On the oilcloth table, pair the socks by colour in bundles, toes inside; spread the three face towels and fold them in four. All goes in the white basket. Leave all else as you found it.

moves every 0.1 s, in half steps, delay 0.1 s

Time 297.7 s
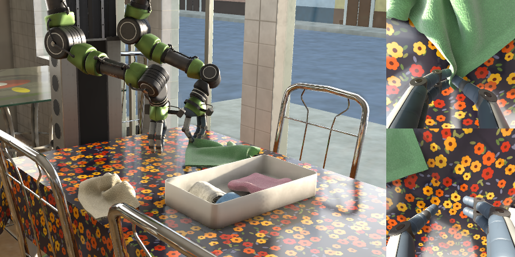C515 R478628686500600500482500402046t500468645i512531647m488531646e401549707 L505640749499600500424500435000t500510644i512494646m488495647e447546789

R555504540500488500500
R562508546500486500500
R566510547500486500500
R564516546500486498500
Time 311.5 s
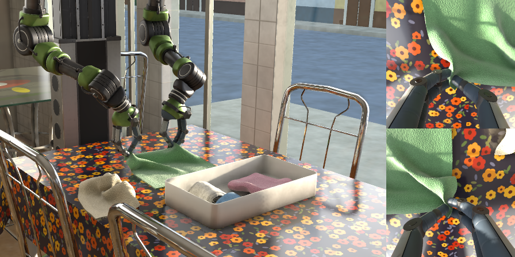C515 R449635688500600500417500444000t500489644i512503646m488504647e370549725 L487635714500600500417501444000t500510644i512494647m488495647e465549795

R462534553 L464534554
R465526550 L467528552
R471518541 L473520543
R477514532 L478514534
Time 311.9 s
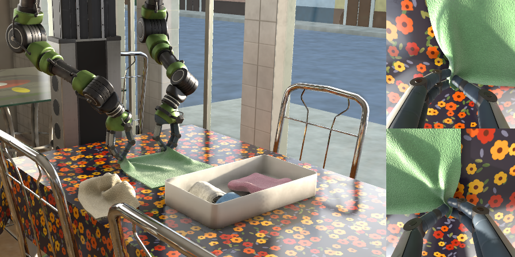C515 R443641697500600500417500444000t500489644i512503646m488504647e363548728 L481641723501600500417501444000t500510644i512494647m488495647e463547802

R486508519 L488506520
hold
hold
L500500500
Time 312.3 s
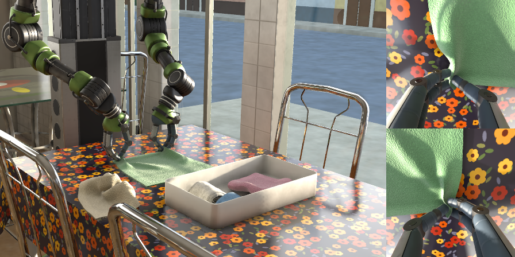C515 R441642701500600500417500444000t500489644i512503646m488504647e359547729 L478642726501600500417501444000t500510644i512494647m488495647e462546806

hold
Rt500525487i500482490m500479489 Lt500475486i500520489
R498500498t500513493i500494495m500492494 L502500502t500487493i500509494m500509494
R495500497t500490500i500517501m500515500 L503500505t500510500i500486500m500485500
R493500496t500474501i500533501m500532500 L507500506t500527501i500476500m500472500
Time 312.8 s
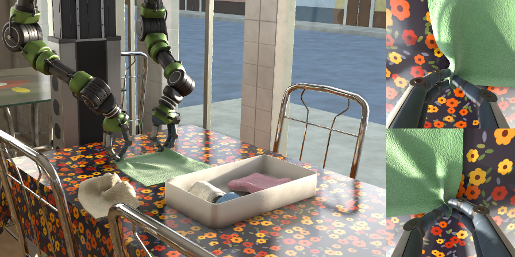C515 R441642700500600500417500444000t500489644i512504645m488505646e360547729 L479642726500600500417501444000t500510644i512492646m488494647e462546806

R491500496t500471501i500532501m500531500 L507500506t500531502i500474501m500473501
R493498496t500479501i500524500m500524500 L507498506t500522501i500477500m500477500
R493498494t500491500i500510499m500510499 L507500506t500509500i500487500
R493500494t500498500i500504500m500504500 L507500506t500502500i500494500m500494500
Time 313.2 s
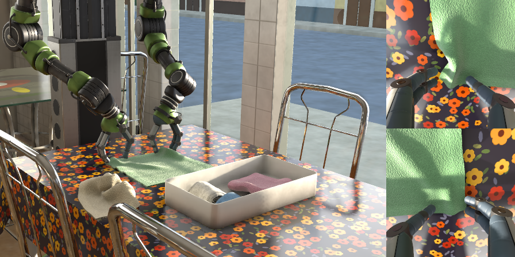C515 R439642700500600500417500444058t500461645i512536647m488536647e359547730 L480642727500600500417501444056t500539646i512465647m488466647e461546806

R493500496 L507500506m500498500
R493500496 L507500506
R493500496 L507500506
R493500494 L505500505
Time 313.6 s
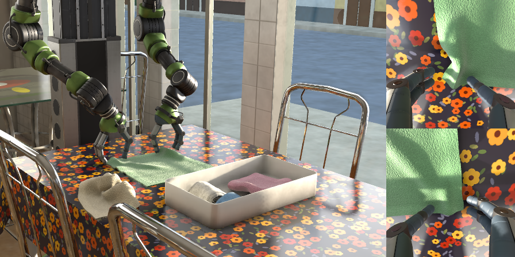C515 R438642699500600500417500444061t500461645i512539647m488538647e359547731 L481642728501600500417501444060t500540646i512462647m488462647e460546805

R493500496 L505498505
R493498496 L507498506
R493498496 L507500506
R493500494 L507500506
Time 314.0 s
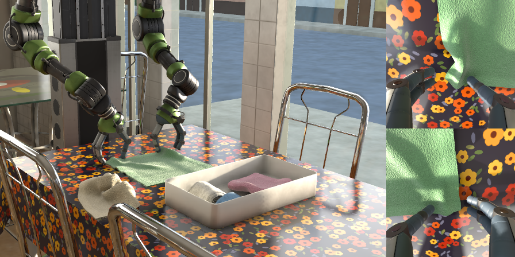C515 R437642698500600500417500444061t500461645i512539647m488538647e360546732 L482642729501600500417501444060t500540646i512462647m488462647e459546805

R493500496 L507500506
R493500496
R495500497 L505500503
R496500497
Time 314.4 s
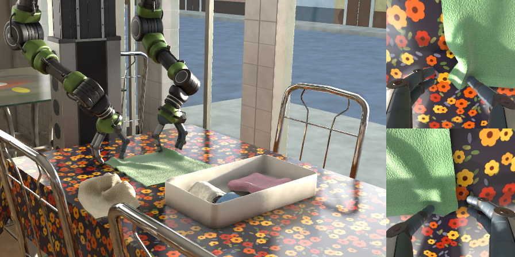C515 R436642697500600500417500444061t500461645i512539647m488538647e360546733 L484642730500600500417501444060t500540646i512462647m488462647e458546804

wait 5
R502500500
hold
hold
hold
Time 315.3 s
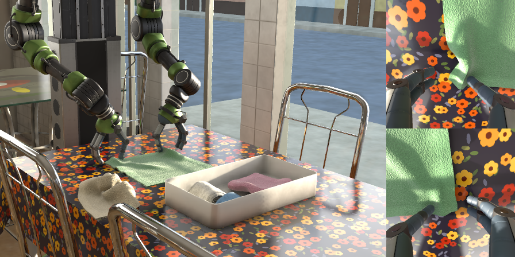C515 R436642697500600500417500444061t500461645i512539647m488538647e360546733 L484642730501600500417501444060t500540646i512462647m488462647e458546804

R498486500 L502488502
R496472497500498500500 L504474501500502502500
R497454493500492500500 L508454500500506502500
R500442490500488500500 L511442496498512502500
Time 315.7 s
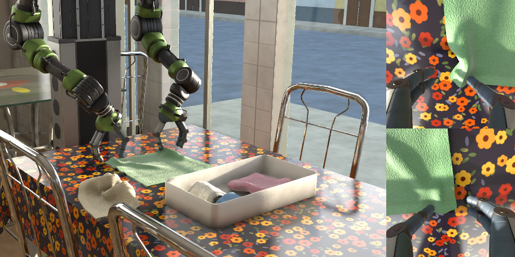C515 R435639697500600500418500443061t500461645i512539647m488538647e359546734 L484639730500600500417500444060t500540646i512462647m488462647e457545805

R506442483500480502500 L513442488500520500500
R511450478500472502500 L516450481500528500500
R518464475502468500500 L518464473500532500500
R521474476502466500500 L518474473500534500500
